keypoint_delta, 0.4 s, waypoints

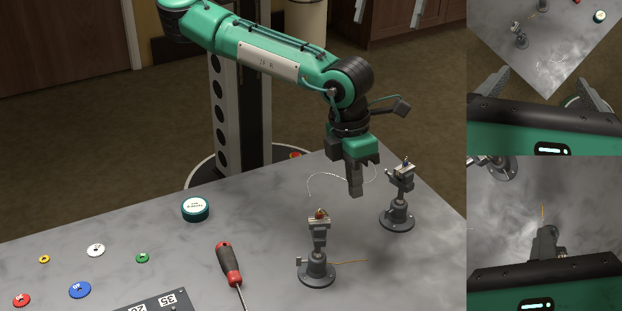R 187 706 843, 12 98 -15, 29 -18 -94, 0. L 290 533 1175, -26 81 -53, -83 9 55, 110. Camera 1668, -3 59 81, 100 5 0

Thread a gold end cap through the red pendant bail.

R500500497493504513498498484 L500500500
